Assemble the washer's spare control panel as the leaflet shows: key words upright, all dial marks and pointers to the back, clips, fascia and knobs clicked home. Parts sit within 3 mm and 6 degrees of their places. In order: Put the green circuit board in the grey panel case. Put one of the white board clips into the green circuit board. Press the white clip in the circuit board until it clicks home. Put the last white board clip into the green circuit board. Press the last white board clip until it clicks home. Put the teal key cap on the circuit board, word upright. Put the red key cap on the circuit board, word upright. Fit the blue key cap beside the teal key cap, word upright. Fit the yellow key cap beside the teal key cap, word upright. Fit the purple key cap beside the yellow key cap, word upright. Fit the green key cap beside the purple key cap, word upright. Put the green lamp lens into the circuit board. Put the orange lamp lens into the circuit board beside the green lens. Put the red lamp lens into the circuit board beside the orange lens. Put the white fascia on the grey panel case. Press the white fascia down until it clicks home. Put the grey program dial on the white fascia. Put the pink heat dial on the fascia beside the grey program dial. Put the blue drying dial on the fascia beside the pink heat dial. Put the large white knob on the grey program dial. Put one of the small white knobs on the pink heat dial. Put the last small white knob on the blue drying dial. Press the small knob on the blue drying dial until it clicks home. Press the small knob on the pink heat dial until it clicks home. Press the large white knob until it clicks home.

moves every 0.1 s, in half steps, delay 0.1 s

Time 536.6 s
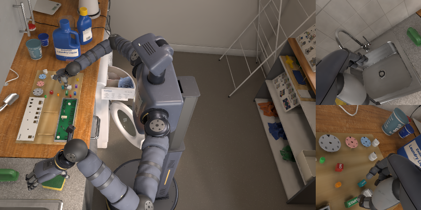C549 R402841568498600498439501579018t515524625i515570626m506543574r490540566l479539560e474789608 L439759375500600500598500517096t515512623i521394624m504394625r487393622l472396602e520759352

R488512526504556495500t501506499i501493499m500500497r500500497l500500497e467522464
R491514518502544497500t500500499i500499500m500501500r499500500l500499500e474514472
R494510511501524498500t500504499i500495499m500500499r499500500l501500500
R499504504t499501500i499500500m500500502r500500502l500500502
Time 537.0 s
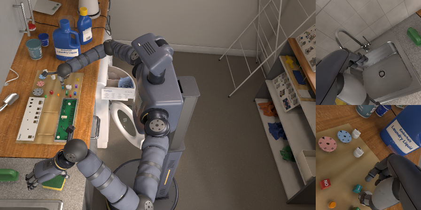C549 R400843572500600500467500595013t515527624i516566625m506544573r490540565l479539559e468793602 L439759375501600500598499517096t515512623i521394624m504394625r487393622l472396602e520759352

Rt500502500i500498499m500500501l500501500
Rt500505499i500495499m500500498r500501498l500500498
R500502500t500499500i500500501m500500501r500501500l501500500
R500512500500502500500t500502500i500498500m500500499r500500498l500500499
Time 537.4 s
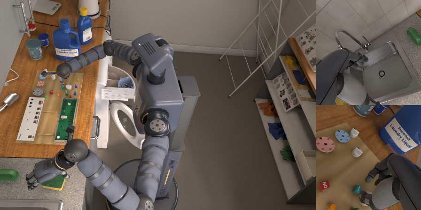C549 R400843572500600500467500595008t515530623i516563625m506543573r490541565l479539558e468793602 L439759375500600500598500517096t515512623i521394624m504394625r487393622l472396602e520759352

R499524502t500497501i500503501m500500502r500500501l500500501
R499530502l500500501
R500528500t500498501
R502522501i499501500r500500501
